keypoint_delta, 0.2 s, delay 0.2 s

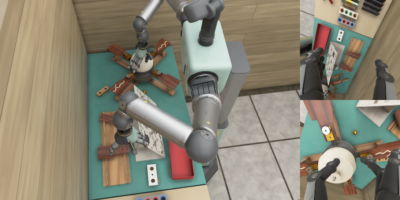R -55 1328 1182, -4 100 -1, -71 -4 -70, 52, tips 0 -35 145, 23 100 131, 0 34 146, -23 103 129. L -100 1066 474, 0 100 0, -93 0 -38, 126, tips 0 76 145, 23 -74 147, 0 -74 147, -23 -74 147. Base. Camera 1565, 0 83 56, 100 0 0

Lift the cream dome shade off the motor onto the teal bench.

R490480577513498499495500505t500499500i500503497m500500500r500500500 L500500501 B500500500
